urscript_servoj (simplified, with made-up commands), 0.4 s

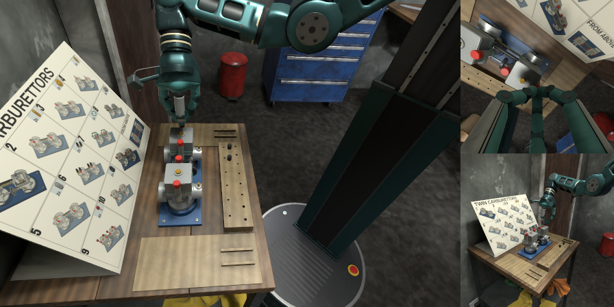R joints 57 38 60 40 -110 78, 393 -363 145, 1 0 -100, -58 -82 0, 0, tips 0 -8 152, 6 4 151, -6 3 151. Torso joints 836. Base. Camera 657 40 520, -52 -46 -72, -72 69 8
servoj([0.9975, 0.6648, 1.0416, 0.6915, -1.9167, 1.3621])
rq_move(255)
set_thumb([0.000, -0.008, 0.152])
set_index([0.006, 0.004, 0.151])
set_middle([-0.006, 0.003, 0.151])
set_torso([0.836])
set_base([0.000, 0.000, 0.0000])

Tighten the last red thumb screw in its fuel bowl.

servoj([0.9869, 0.4510, 1.3870, 0.5942, -1.4666, 2.1433])
set_thumb([0.000, 0.005, 0.144])
set_index([-0.009, -0.005, 0.140])
set_middle([0.011, -0.006, 0.140])
set_torso([0.835])
set_base([0.000, 0.000, 0.0004])
